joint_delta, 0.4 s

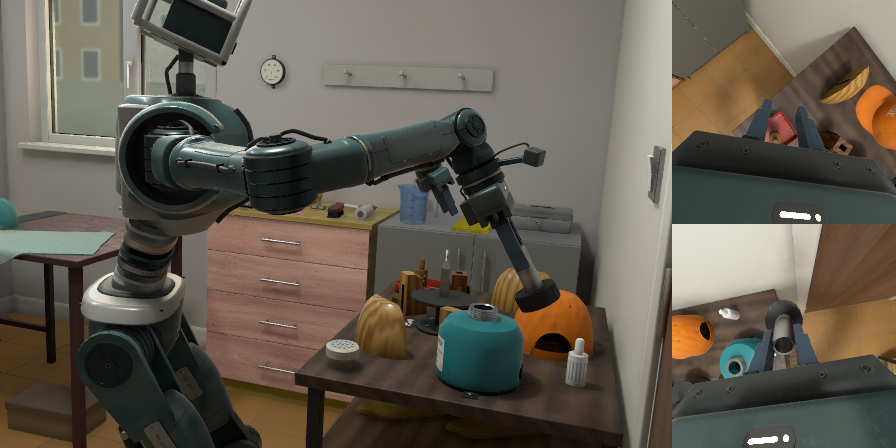R joints 91 59 -80 92 -111 81 -127, 584 -366 1065, 48 -14 -87, -33 -94 -3, 27. L joints 68 45 -48 75 -130 84 33, 645 388 1020, 50 14 -86, 26 -97 0, 34. Torso joints 405. Base. Camera 250 -1329 1284, 6 98 -18, 100 -5 5

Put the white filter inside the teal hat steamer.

R499503501500501498498474 L500500499504498501503500 B500497491
